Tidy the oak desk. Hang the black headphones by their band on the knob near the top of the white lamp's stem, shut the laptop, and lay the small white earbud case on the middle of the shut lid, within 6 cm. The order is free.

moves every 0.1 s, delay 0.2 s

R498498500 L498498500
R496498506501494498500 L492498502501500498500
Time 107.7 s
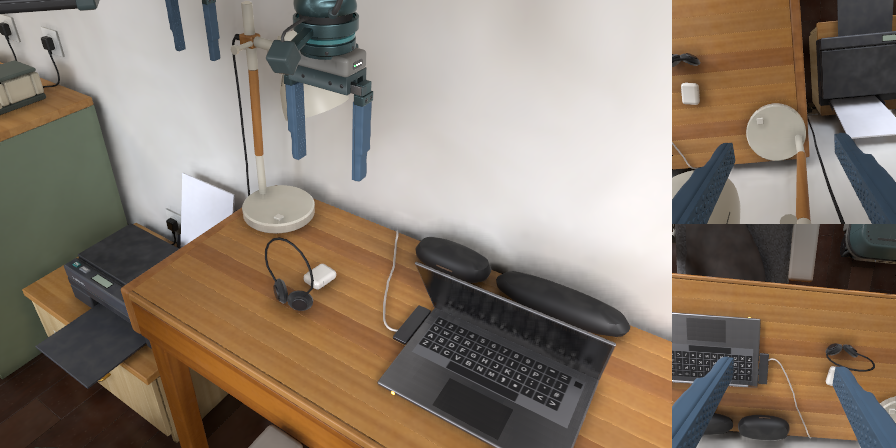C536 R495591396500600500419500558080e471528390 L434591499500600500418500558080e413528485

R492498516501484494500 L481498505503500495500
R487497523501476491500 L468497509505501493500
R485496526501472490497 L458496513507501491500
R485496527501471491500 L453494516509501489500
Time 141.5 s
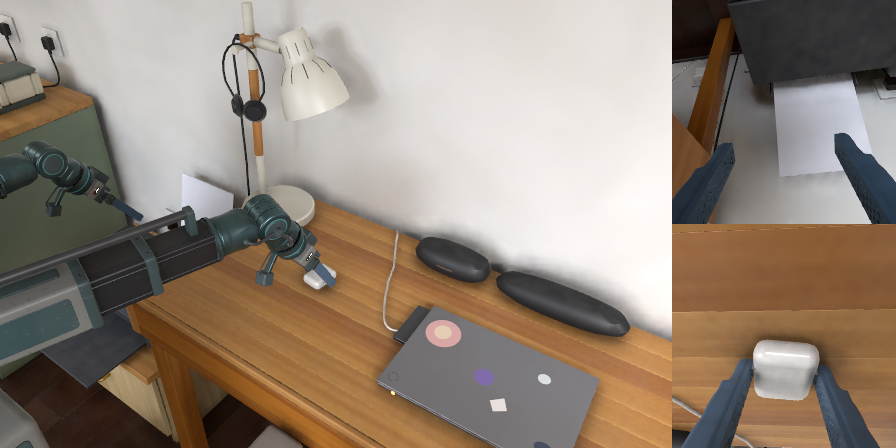C536 R490695463535586537427500568046e447641425 L373692520535582545422500562080e336641472

R500498500500500500490
R499498500500500500490
hold
hold
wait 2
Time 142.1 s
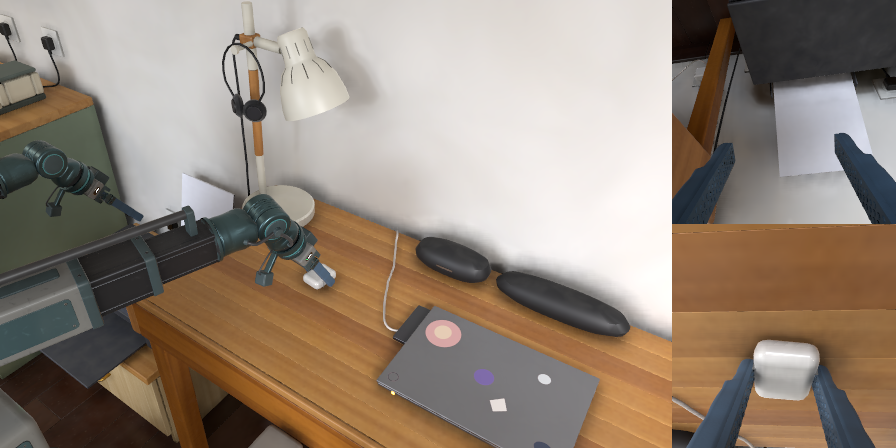C536 R490695463535586537427500568045e447641425 L373692520535582545422500562080e336641472

R500496499 L499497500
R500491499e500493500 L499492499e500493500
R499487499e500489500 L499487499e500489500
R499488500e499490500 L500488499e500490500
R499493500
hold
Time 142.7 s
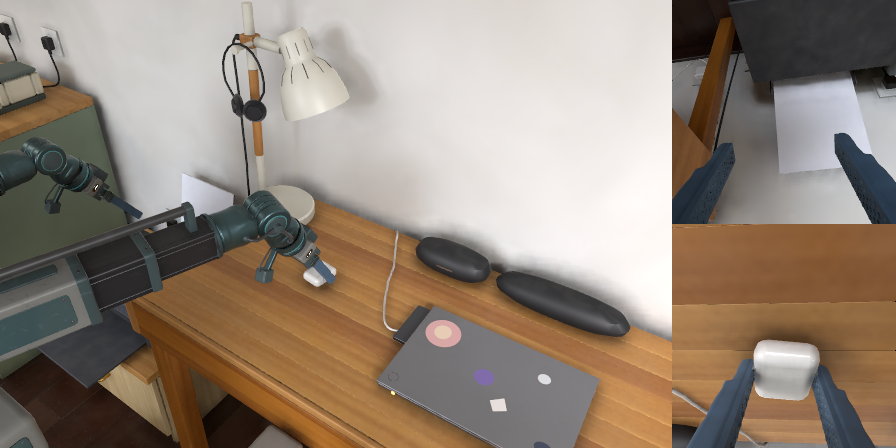C536 R490692462535586537427500568045e448638425 L373690520535582545422500562080e336638472

L499499500
hold
hold
R506490493505500495500
R513482486510500490500
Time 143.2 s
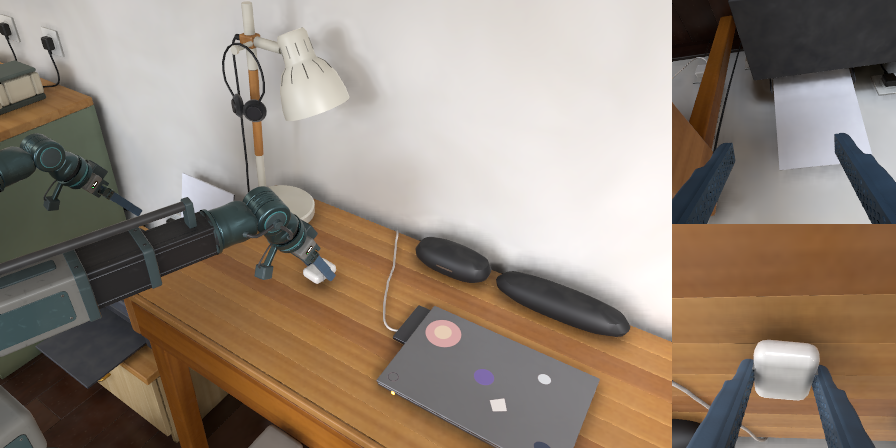C536 R490691463535586537427500568045e448637425 L374688520536582545422500562080e336637472

R520480479510502490500
R528483474508504492500
R535489468505505495500
R539494463502507498500
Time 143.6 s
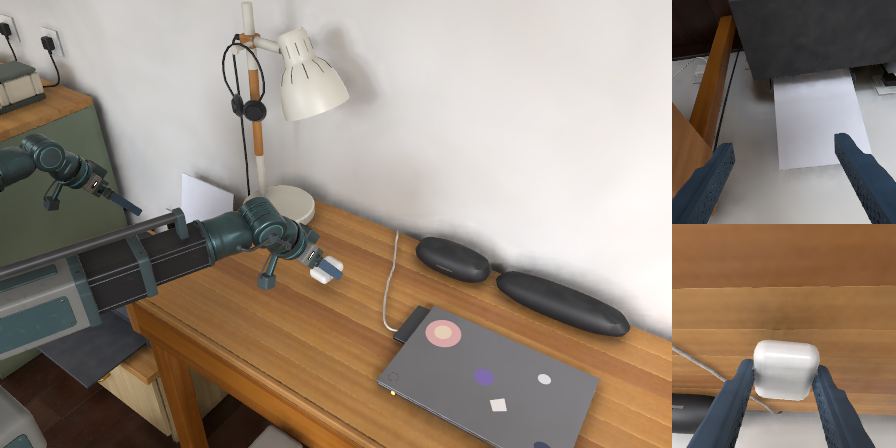C536 R495686458543578545428500569045e447637416 L373688520536582545422500562080e336637472

R540497461500508499500
R541498461500508499500
R541497461500508499500
R540497461500508500500
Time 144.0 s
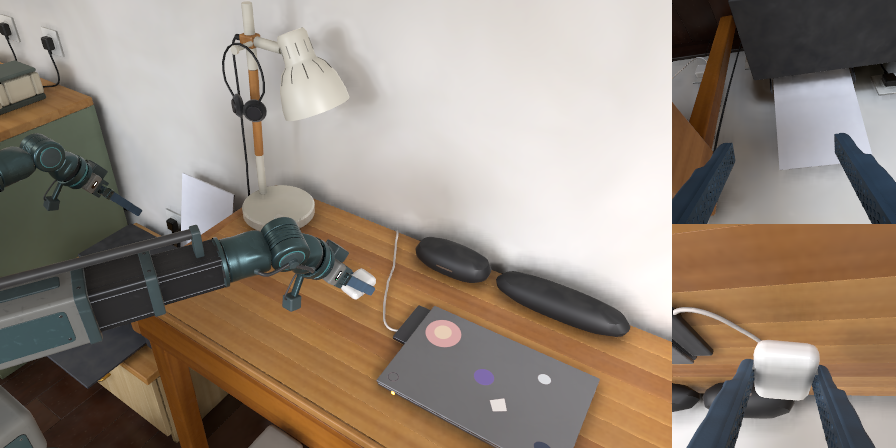C536 R513683441552574543435500576045e460637403 L374688520536582545422500562080e336637472

R540497461500508500500
R540497461500508499500
R540497461500508499500
R540497461500508499500
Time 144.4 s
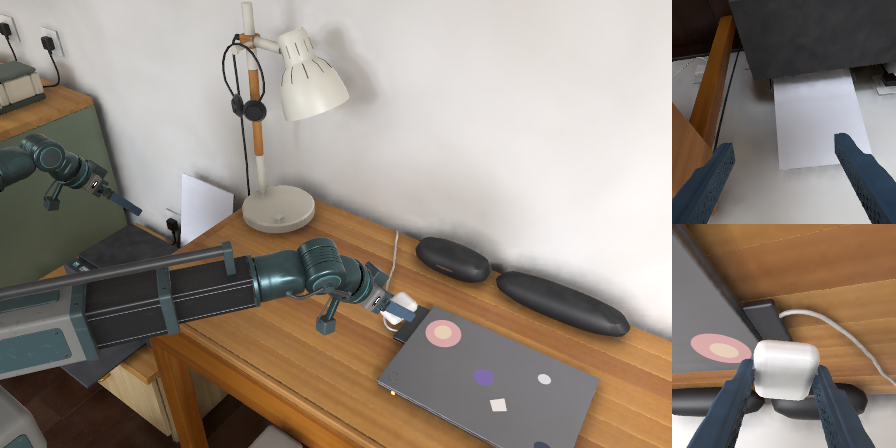C536 R531683424557573538445500583045e473637392 L374688520536582545422500562080e336637472

R539497463500508500500
R536498465500507500500
R530502471498505502500
R523507477497503506500
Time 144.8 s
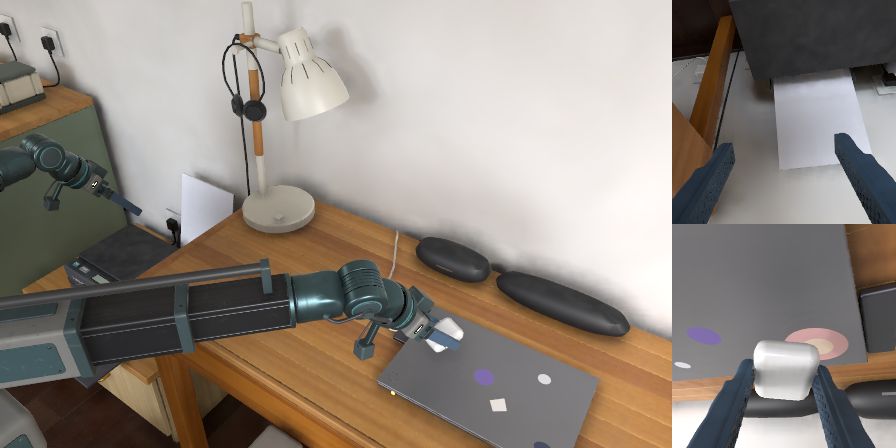C536 R548683408561573531454500589045e487637383 L374688520536582545422500562080e336637472

R518512482496501509500
R515513484495500510500
R510512489495500509500
R505509494496500508500
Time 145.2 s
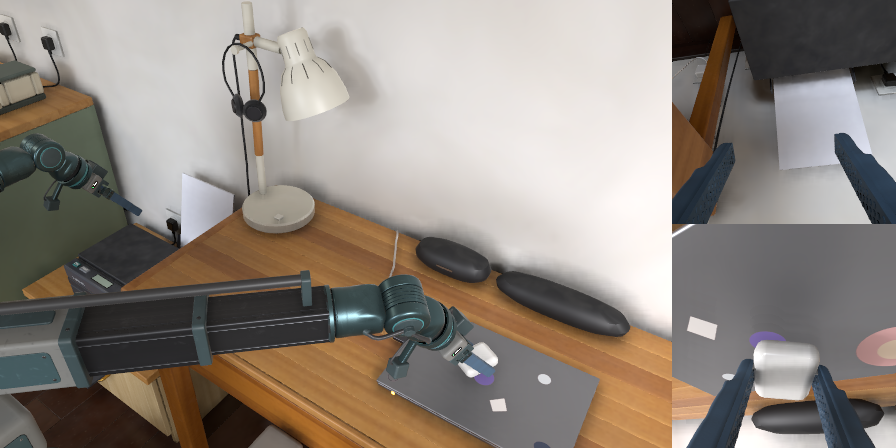C536 R558687398555580526458500591045e501637379 L374688520536582545422500562080e336637472

R501504497
R499500499499500502500
hold
hold
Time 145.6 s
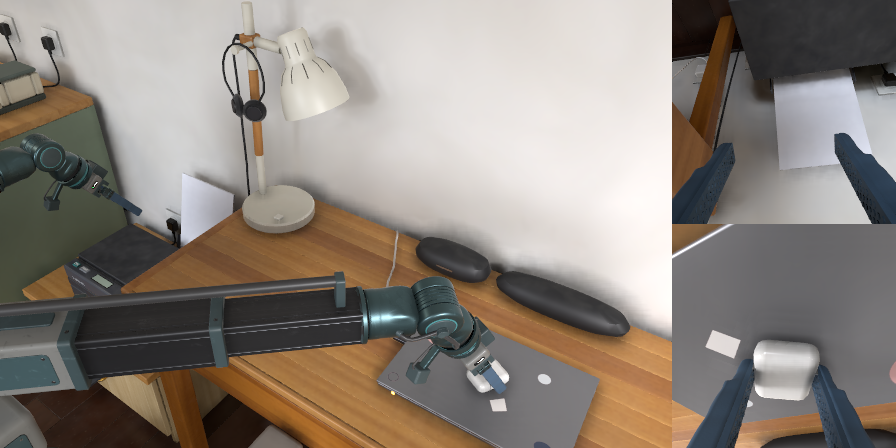C536 R561691396547585522458500591045e506637379 L374688520536582545422500562080e336637472

R499497500500500500535
hold
hold
hold
hold
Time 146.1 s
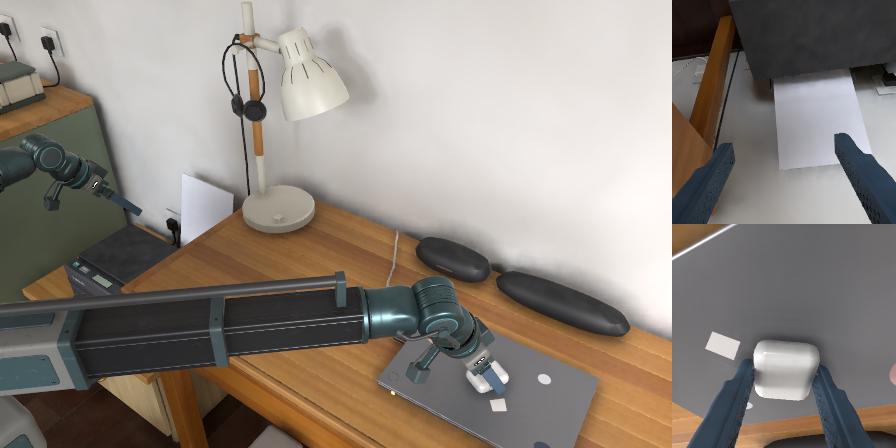C536 R561691396547586522458500591045e507637379 L374688520536582545422500562080e336637472

hold
hold
hold
R499496499501500499500
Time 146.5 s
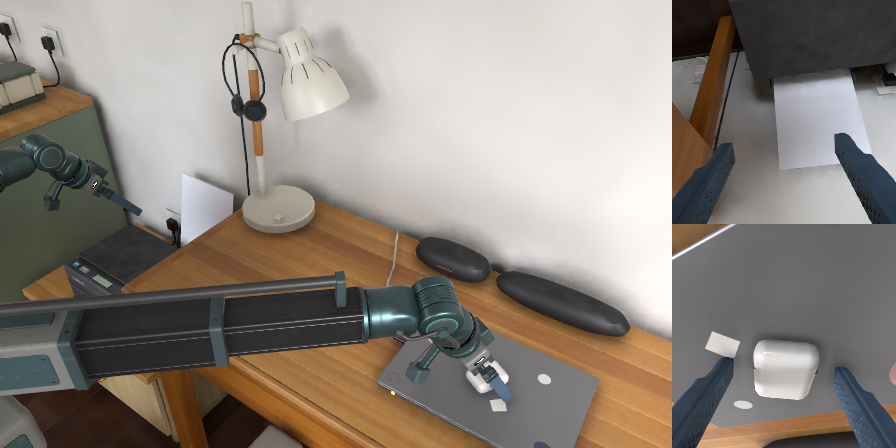C536 R561691396547586522458500591080e506637379 L374688520536582545422500562080e336637472

R496490498503500494500
R491482496505500489500
R485479493506500487500
R481479491506500488500
R474483487504500490500
